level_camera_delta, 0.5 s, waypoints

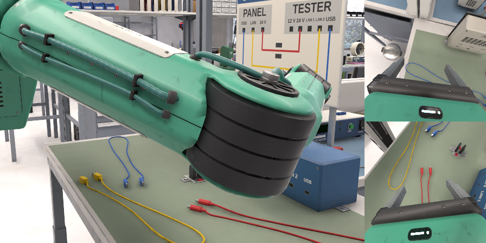R 110 260 773, -50 80 32, 41 -11 91, 110. L -210 164 1369, 53 79 30, 49 1 -87, 110. Base. Camera 368, 0 21 98, 100 0 0

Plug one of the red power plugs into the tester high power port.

R477535547491512510500 L500500500 B500500500
